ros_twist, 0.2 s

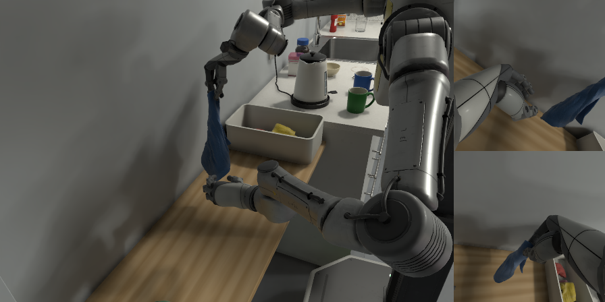R 572 123 386, 4 19 -98, 91 -40 -4, 0, tips 18 47 133, 18 63 136, 6 57 134, -11 55 131. L 494 289 206, 50 -80 -35, -85 -53 0, 28, tips 15 -28 134, 24 -72 135, 7 -73 135, -11 -73 131. Camera 139 1014 818, 35 -77 -54, -92 -38 -6

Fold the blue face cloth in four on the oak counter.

right_twist: {linear: {x: 0.017, y: 0.009, z: -0.002}, angular: {x: 0.02, y: 0.03, z: -0.41}}
right_gripper: {position: 0.000}
right_thumb: {thumb_x: 0.000, thumb_y: 0.000, thumb_z: 0.000}
right_index: {index_x: 0.000, index_y: 0.000, index_z: 0.000}
right_middle: {middle_x: 0.000, middle_y: 0.000, middle_z: 0.000}
right_ring: {ring_x: 0.000, ring_y: 0.000, ring_z: 0.000}
left_twist: {linear: {x: -0.023, y: -0.037, z: 0.004}, angular: {x: -0.02, y: -0.03, z: 0.27}}
left_gripper: {position: 0.028}
left_thumb: {thumb_x: 0.000, thumb_y: 0.000, thumb_z: 0.000}
left_index: {index_x: 0.000, index_y: 0.000, index_z: 0.000}
left_middle: {middle_x: 0.000, middle_y: 0.000, middle_z: 0.000}
left_ring: {ring_x: 0.000, ring_y: 0.000, ring_z: 0.000}
